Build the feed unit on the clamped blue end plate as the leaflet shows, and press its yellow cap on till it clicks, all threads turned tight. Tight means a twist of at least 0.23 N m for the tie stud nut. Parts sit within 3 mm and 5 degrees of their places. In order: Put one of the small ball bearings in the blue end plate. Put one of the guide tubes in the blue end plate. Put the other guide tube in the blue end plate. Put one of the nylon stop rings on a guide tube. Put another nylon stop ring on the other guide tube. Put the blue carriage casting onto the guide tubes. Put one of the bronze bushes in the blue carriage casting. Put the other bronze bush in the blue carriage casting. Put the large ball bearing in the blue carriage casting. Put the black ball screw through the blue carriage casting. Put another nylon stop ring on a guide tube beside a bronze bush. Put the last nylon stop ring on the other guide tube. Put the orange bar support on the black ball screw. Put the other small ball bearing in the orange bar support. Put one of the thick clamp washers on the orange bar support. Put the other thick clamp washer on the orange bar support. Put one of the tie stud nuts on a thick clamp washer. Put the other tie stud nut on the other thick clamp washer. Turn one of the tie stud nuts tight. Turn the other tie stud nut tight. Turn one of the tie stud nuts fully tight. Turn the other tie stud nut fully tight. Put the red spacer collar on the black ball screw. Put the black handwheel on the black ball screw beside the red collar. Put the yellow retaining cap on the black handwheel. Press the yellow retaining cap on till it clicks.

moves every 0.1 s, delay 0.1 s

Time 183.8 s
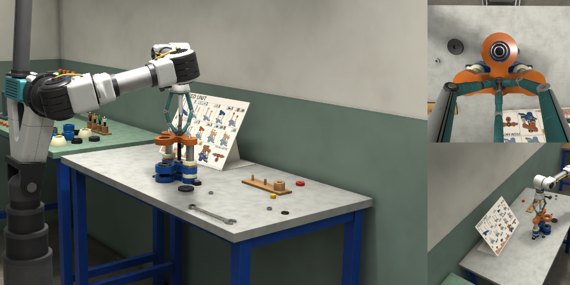C512 R470616847500600500487500599016t500486699i512507699m488507700e476547755

hold
R498499501
hold
R497499501
R497499500
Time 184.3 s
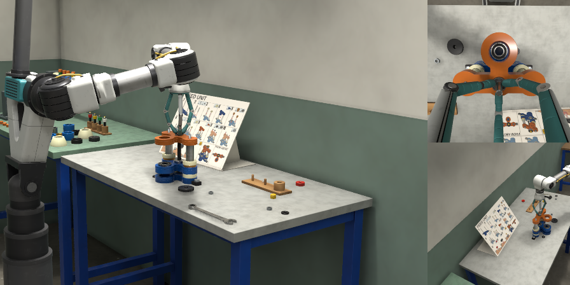C512 R470616847500600500487500599015t500486699i512507699m488507700e476547756

R497499498
R499499498
R501500498
hold
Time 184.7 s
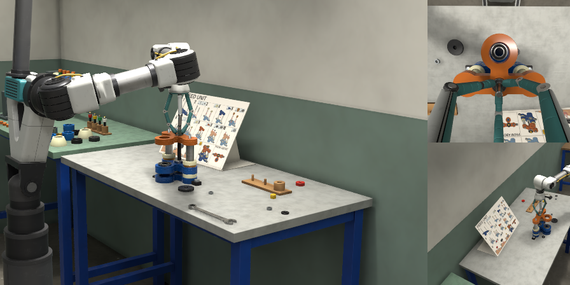C512 R470616847500600500487500599015t500486699i512507699m488507700e476547755

R501500501
R500500502
R499500503m499500500
R498500503
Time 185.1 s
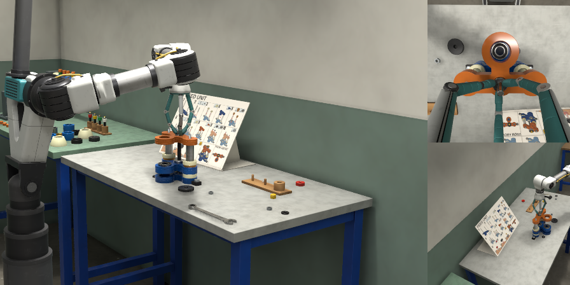C512 R471617847500600500487500599015t500486699i512507699m488507699e476547755

R497500503
R496500501i500500501
R496500500m499502501
R496500498m499502501
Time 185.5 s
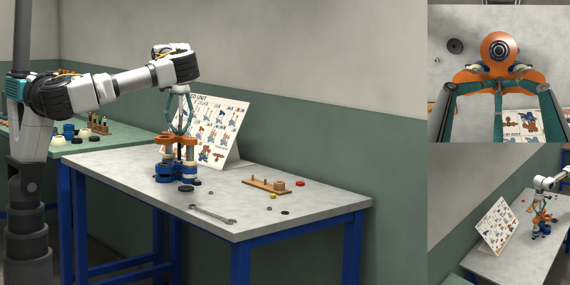C512 R470617848500600500487500599015t500486700i512507699m488506699e476547756

R497501497
R499501498i502500501
R500502499
hold
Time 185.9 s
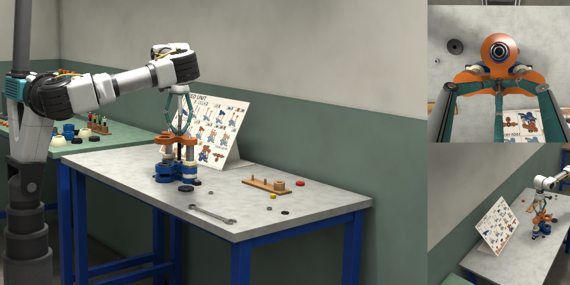C512 R470616847500600500487500599016t500486700i511507700m487508700e476547755

R500503500i502500500
hold
R499503500
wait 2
R499497500i501501501
R499491500m498500501
R499487500
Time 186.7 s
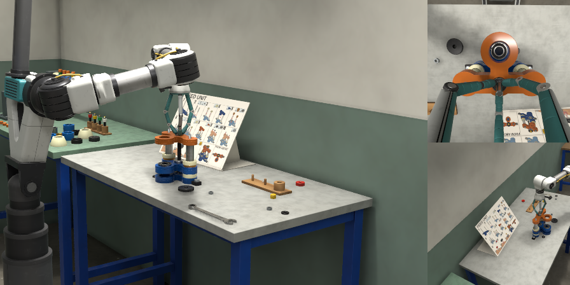C512 R471617847500600500487500599016t500486700i513507699m488508699e476547755

R498486500i499500500m500499500
R497490500
R498495500
hold
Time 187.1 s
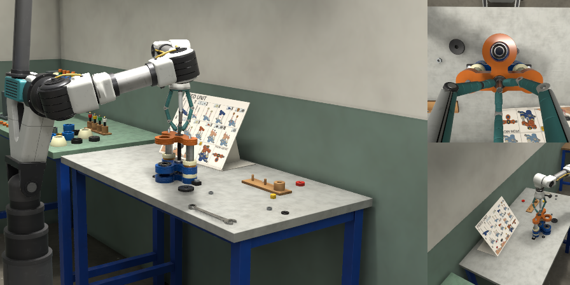C512 R470613847500600500487500599017t500486700i513508700m487507700e475546755

hold
R499491500e498493501
R499483500
R498479500
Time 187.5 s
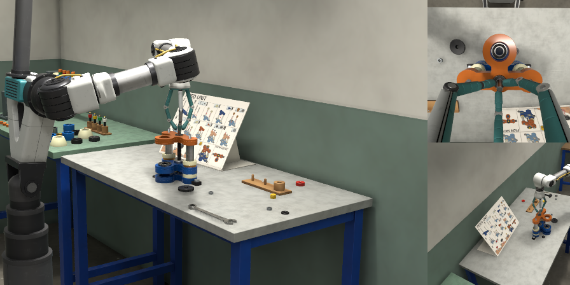C512 R471612847500600500487500599017t500486700i513508700m487507700e475545755

R498481500
R498488500
hold
hold
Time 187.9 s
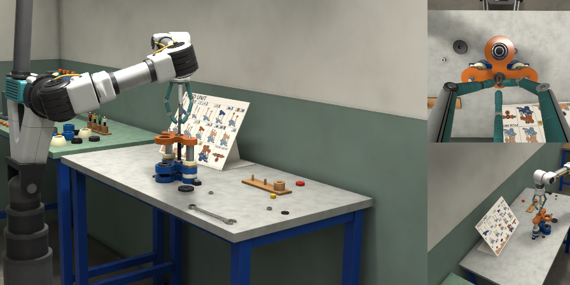C512 R471606847500600500487500599017t500486700i513508700m487507700e474542756

hold
Rt500499500
Rt500488503i510506503m490506503
Rt500462506i529517505m468519506
Rt500447506i546526506m449530504
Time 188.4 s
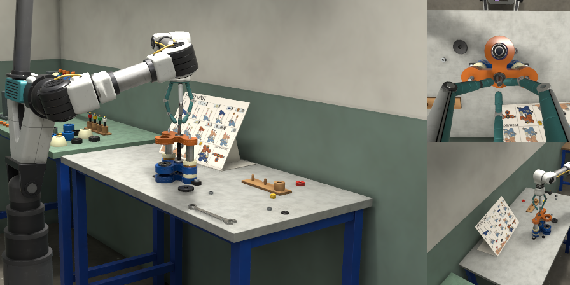C512 R471606847500600500487500599022t500482700i515509701m485508701e474542756

Rt500448499i553531498m455526499
Rt500464495i535520495m462522493
Rt500474494i523513493
hold
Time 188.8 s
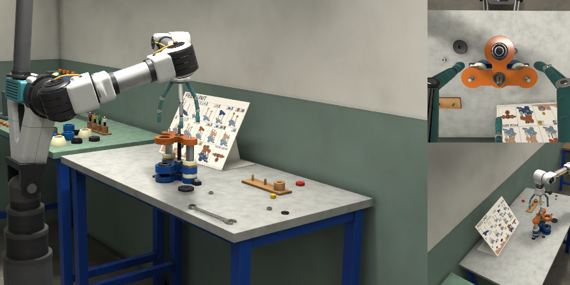C512 R471606847500600500487500599162t500414702i575544702m423544702e474542756

hold
R506501492t500502500i498499500m502499500
R514504482t500508500i492495500m507496500
R527508467500499500500t500511500i490494500m510494500
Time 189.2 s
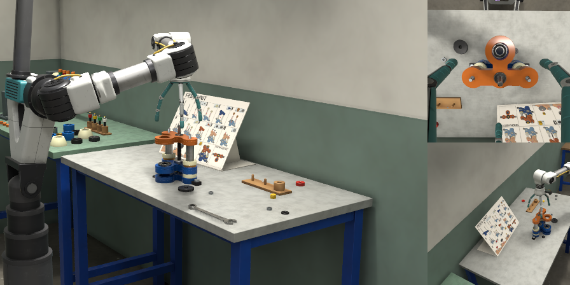C512 R471606847500600500487500599175t500404700i582547700m418547700e474542755

R535511457500498500500t500510499i491495499m509495499e514510458
R540513451t500510500i490494500m509495500
R542513449500498500500t500511500i490494500m510494500
R542515449500498500500t500511500i489494500m511494500
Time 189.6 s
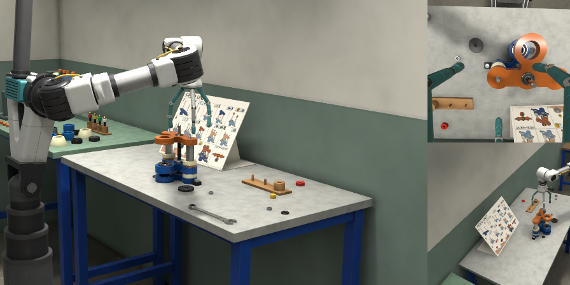C512 R483610832500600500485500599144t500421700i567538699m432539700e478545742

R542517449499498500500t500511500i490494500m510494500e506514456
R542519450499498500500t500511500i489494500m510494500
R541521451499498499500t500511500i489494500m510494500
R540524451500498499500t500511500i489494500m510494500
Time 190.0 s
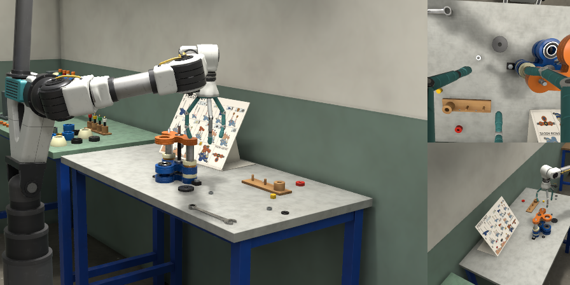C512 R497616817499600500483500599117t500434700i555532699m444532700e481550727

R540526452500497499500t500511500i489494500m510494500
R540526452t500511500i490494500m510494500e498516464
R540525452499498500500t500511499i490494491m510494497
R540526452499498500500t500512492i490494481m510494487
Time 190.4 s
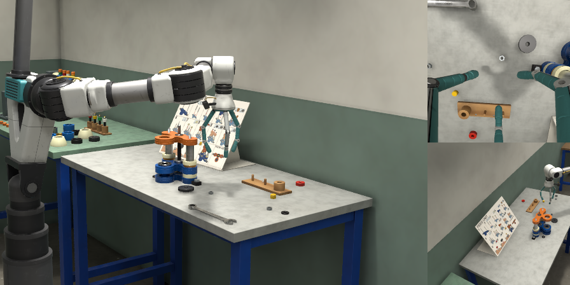C512 R512626799500600500480500598082t500451700i539523699m459524699e481556714

R540526451t500512482i490494472m510494478
R540526451500498499500t500512472i491495478m510494473
R540526451500498499500t500511477i497498488m509495482e496514478
R540526452500498499500t500505487i498499496m502499491e496511482
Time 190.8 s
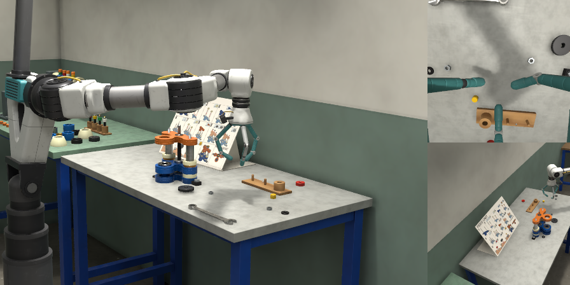C512 R527635783499600500478500598047t500468675i525514669m474514672e480561704

R540526452500498499500t500503497i498499499m502499498
R540525452500498499500t500502499i499499499m502499499
R540525451500498499500t500504498i497498498m505497498
R540526452500498500500t500502500i499499500m501500500
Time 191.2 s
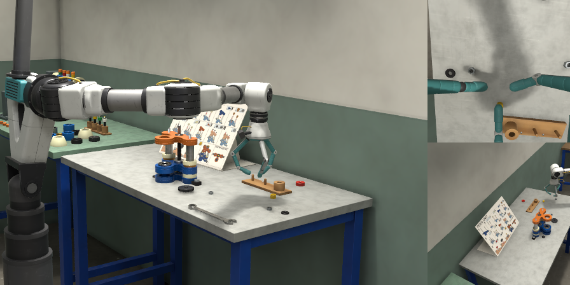C512 R541644766499600500475500597040t500473667i523513667m478513667e479565698

R540526452499498499500t500502500i498499500m502499500e502511504
R537526455499498499500t500500501i500500501m498501501
R533524459499498499500i500500501
R525520468
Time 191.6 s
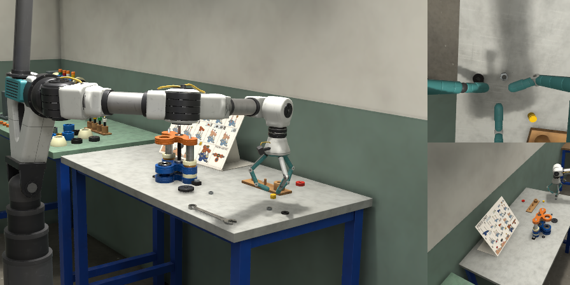C512 R554653751499600500473500596036t500475667i522512667m479512667e479568698

R517515479500499499500
R508507489
R502502495
hold
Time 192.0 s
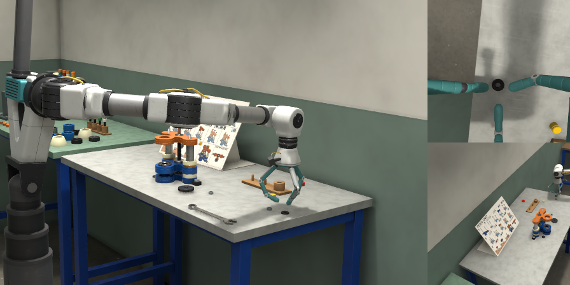C512 R560659743499600500472500596038t500475667i522512667m478513667e479571700

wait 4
R498498501
hold
R498497501
hold
hold
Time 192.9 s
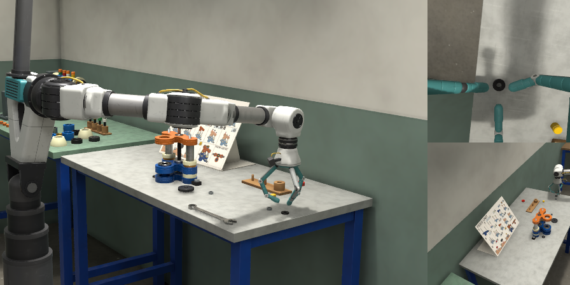C512 R561659743500600500472500596038t500475667i522512667m478513667e479572700

R498506500
R499515500
R499521500
R499520500
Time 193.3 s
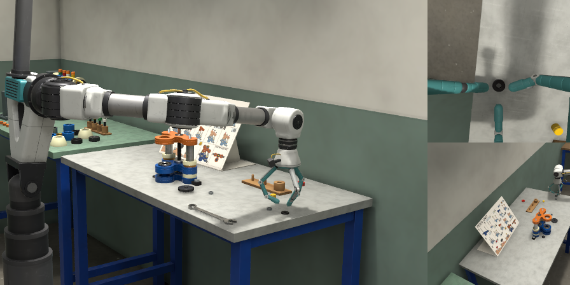C512 R561660743500600500472500596038t500475667i522512667m478513667e479572700

R498515500
R498510500
hold
hold
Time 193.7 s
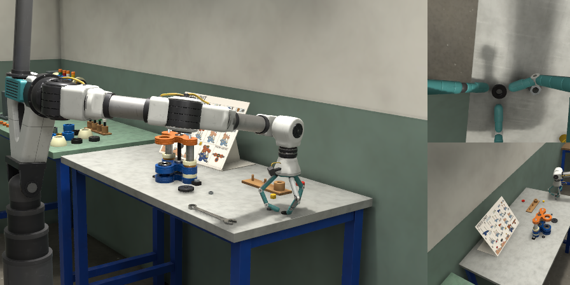C512 R561667743500600500472500596038t500475667i522512667m478513667e480575701

hold
Rt500502500i498499500m502499500
Rt500505500i496498500m504498500
Ri496498500m504498500
Rt500504500i496498500m504498500
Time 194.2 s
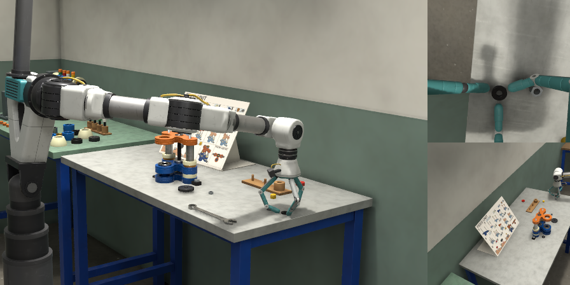C512 R561667743500600500472500596033t500478667i520511667m480512667e480575701

Rt500504500i496498500m504498500
Rt500504500i496498500m504498500
Rt500504500i496497500m504498500
Rt500499500i500499500m504498500
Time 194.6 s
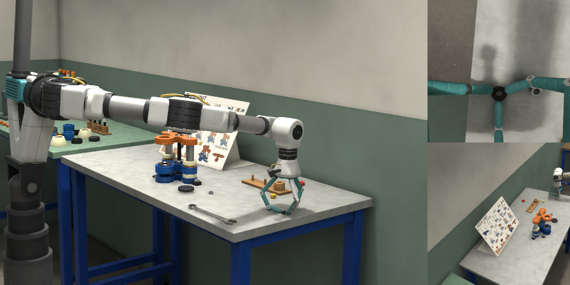C512 R561667743500600500472500596022t500483667i515509667m485509667e480575701

Rt500503498i496497497m504498497
Rt500504498i495498497m504498497
Ri494498497m503498498
R498494501
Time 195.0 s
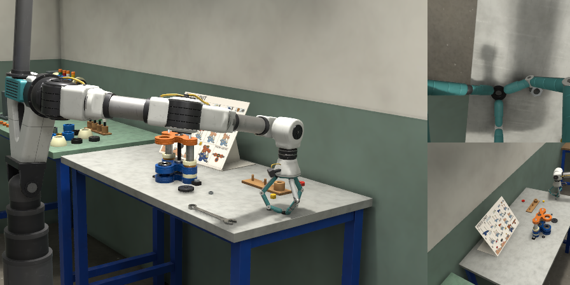C512 R561667743500600500472500596019t500485666i515508667m486508667e480575701

R496488503t500503499i494497498m505497498
R488478512i494497497m506497497e500490497
R478470522t500505498m507497497e499485493
R467467535500499500500t500505497i493496496m508496496
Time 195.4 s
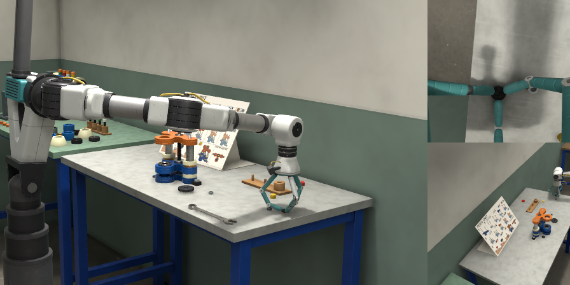C512 R560664744500600500472500596018t500485666i514508667m486508667e479574700

R460468543t500506497i492496496
R456470548t500506496i491495495m509495495
R455471549
R454471550t500508495i489494494m510494494e502490507
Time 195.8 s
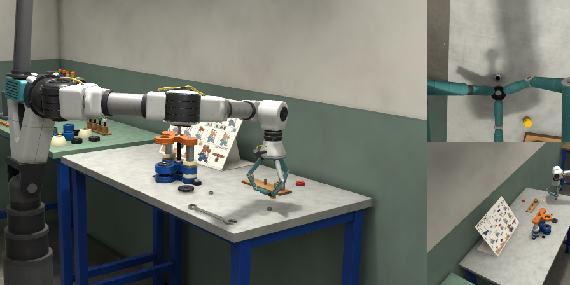C512 R549654757500600500471500596018t500485666i514508667m486508667e478569697

R455471550e503488511
R454471550t500509495i488494493m512493493e504487515
R455471550e504488517
R454472550t500510494i486493492m513493492e505489521
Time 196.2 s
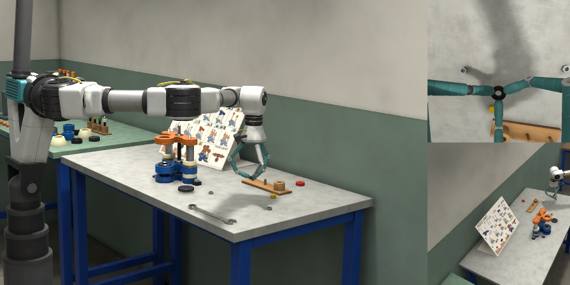C512 R534645774500600500471500596018t500486666i514508667m486508667e479565699

R455472550t500511494i486492492m514492492e505488524
R454472550
R455471550
R455471550
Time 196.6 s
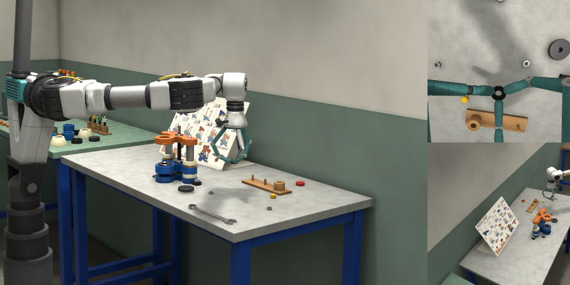C512 R519636791500600500471500596018t500486666i514508667m486508667e481561707

R455471550e503486534
R455471550500499500500e502485537
R455472550e500483538
R455472549
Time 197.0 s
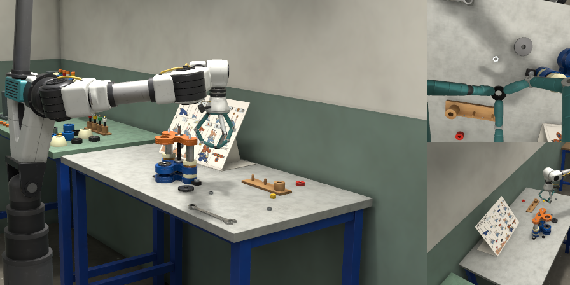C512 R506628805500600500471500596018t500486666i515508667m486508667e482556718

R455473549
R456478548501500501500
R460485544e495489540
R469496534e496495531
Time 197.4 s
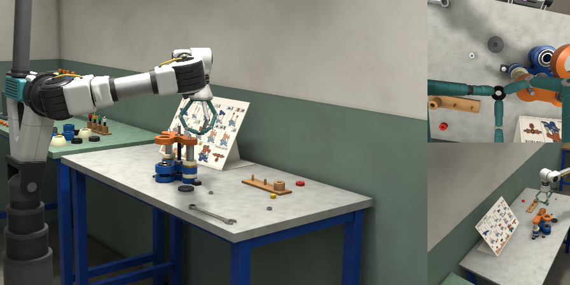C512 R489618824500600500471500596018t500486666i515508667m486508667e481551733

R479504522
R488507511
hold
hold
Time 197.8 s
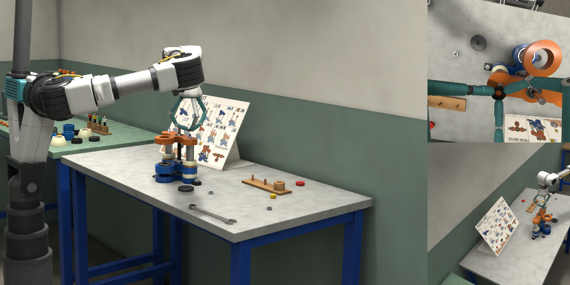C512 R481618833500600500471500596018t500486666i515508667m486508667e480549741

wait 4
R499499500
hold
hold
R499504500
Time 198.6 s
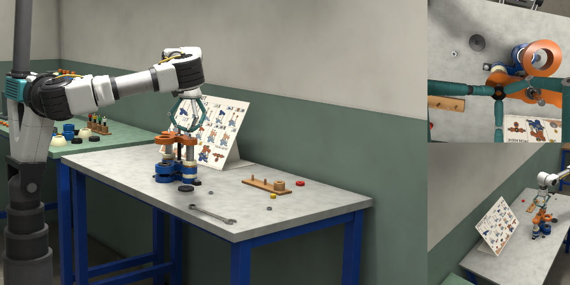C512 R481619833499600500471499596018t500486666i515508667m486508667e480550741

R498509501
R498514501
R498515501
R498511500
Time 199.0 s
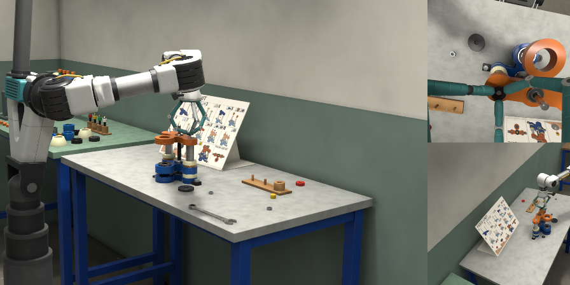C512 R481622834499600500471500596018t500486666i515508667m486508667e480551741

hold
hold
hold
R498500501t500508496i488494494m510493494
Rt500503498i496498498m504498498
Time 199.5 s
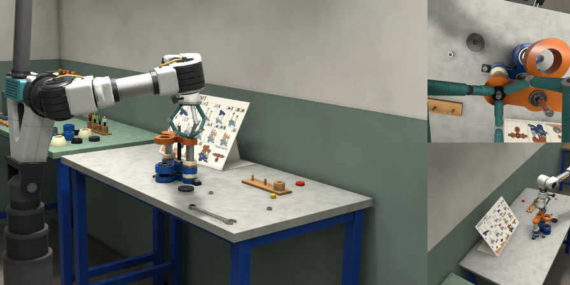C512 R481625833499600500471500596018t500486666i515508667m486508667e480553741

Rt500499500i501500500m500501500
R498496500i501501500m499501500
R494488501499502499500t500498500i502501500m498501500
R488479504499505499500t500496500i503502500m496502500
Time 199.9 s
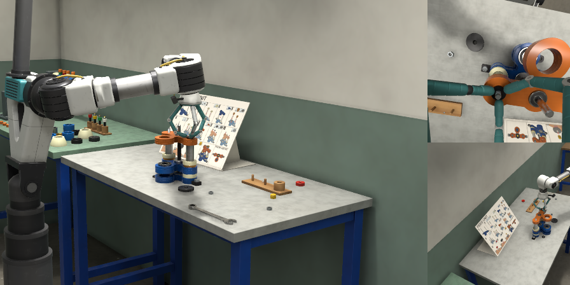C512 R481625834499600500471500596019t500485666i515508667m486509667e480553741

R474471509500510499500t500491501i506504500m493504500
R461469513500516500500e493480514
R452473516500520500500t500495501e492479518
R447481517500522500500t500498501e491481523
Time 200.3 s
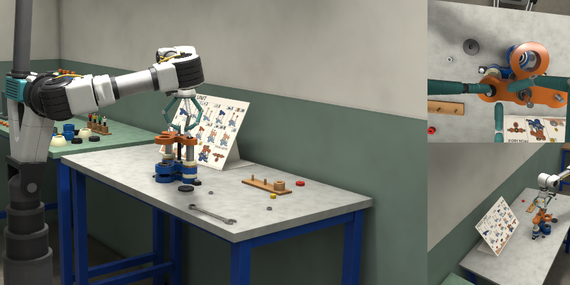C512 R476619835500600500478500597032t500478666i520511667m481512667e479548744

R446494518500523500500e491488523
R446506518500523500500e491492526
R446518517500523500500
R447527517500522501500
